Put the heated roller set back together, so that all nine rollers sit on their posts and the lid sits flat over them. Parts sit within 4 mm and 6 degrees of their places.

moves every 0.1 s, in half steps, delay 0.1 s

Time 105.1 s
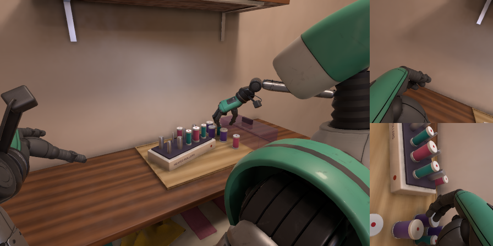C520 R545589482497594534400500493042t515518624i524575625m506576625r490540566l478539559e648547438 L437548345526549583588523459096t515512623i521394624m504394625r487393622l472396602e485605282

R500536500
R500532500
R500524500
R500514500
hold
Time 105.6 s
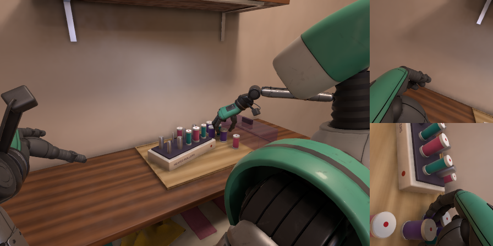C520 R545597482497594534400500493042t515518624i524575625m506576625r490540566l478539559e648548438 L437548345526549583588523459096t515512623i521394624m504394625r487393622l472396602e485605282

hold
hold
Rt500505500i500495500m500496500
hold
Rm500496500
Rt500503500i500495500m501496500
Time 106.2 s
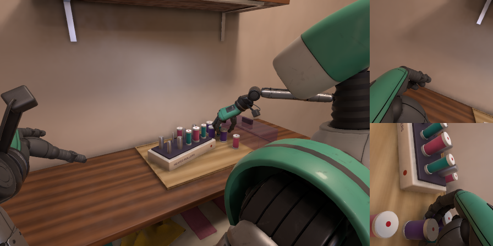C520 R545597482497594534400500493034t515522624i524571625m506572625r490540566l478539559e648549438 L437548345526549583588523459096t515512623i521394624m504394625r487393622l472396602e485605282

Rt500503500m501496500
Rt500503500m500496500
Rt501500500i500499500m499500500
Rt500505499i500498499m500498499r500500499
Rt501511498i499495499m500496499r500500497l501500497
